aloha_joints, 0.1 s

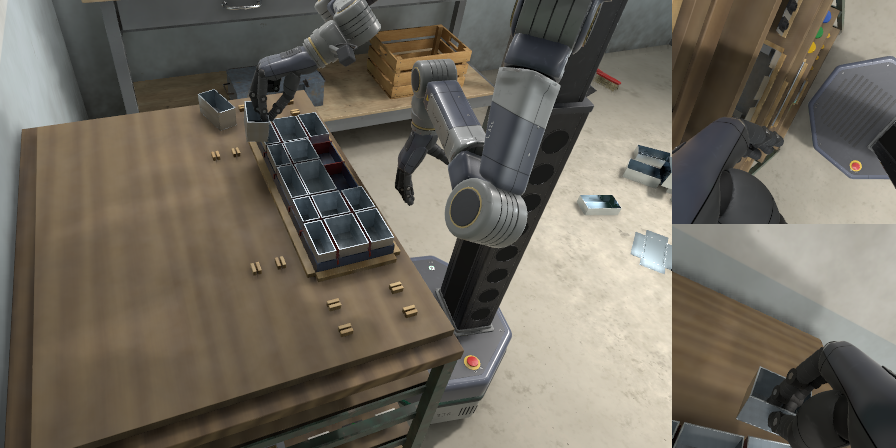R joints 24 47 -88 111 -4 -88 80, 478 3 1013, 30 14 -94, 95 -8 29, 0, tips 15 40 124, 24 51 126, 6 52 125, -10 42 56, -22 42 51. L joints 51 37 -130 125 29 -103 75, 140 88 880, -60 23 -76, -75 15 64, 96, tips 15 12 123, 21 -106 124, 4 -106 125, -13 -107 122, -28 -104 102. Torso joints 667. Base. Camera 555 874 1576, -19 -69 -70, -98 20 6
[0.887, 0.647, -2.274, 2.175, 0.508, -1.797, 1.312, 1.00, 0.015, 0.012, 0.123, 0.021, -0.106, 0.124, 0.004, -0.106, 0.125, -0.013, -0.107, 0.122, -0.028, -0.104, 0.102, 0.417, 0.813, -1.537, 1.934, -0.065, -1.528, 1.404, 0.00, 0.015, 0.040, 0.124, 0.024, 0.051, 0.126, 0.006, 0.052, 0.125, -0.010, 0.042, 0.056, -0.022, 0.042, 0.051, 0.667, 0.000, 0.000, 0.000]

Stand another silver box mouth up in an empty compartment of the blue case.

[0.887, 0.647, -2.274, 2.173, 0.508, -1.794, 1.311, 1.00, 0.015, 0.012, 0.123, 0.021, -0.106, 0.124, 0.004, -0.106, 0.125, -0.013, -0.107, 0.122, -0.028, -0.104, 0.102, 0.434, 0.769, -1.665, 2.055, -0.157, -1.603, 1.429, 0.00, 0.017, 0.053, 0.119, 0.022, 0.044, 0.123, 0.006, 0.046, 0.122, -0.010, 0.042, 0.056, -0.021, 0.041, 0.052, 0.667, 0.000, 0.000, 0.000]
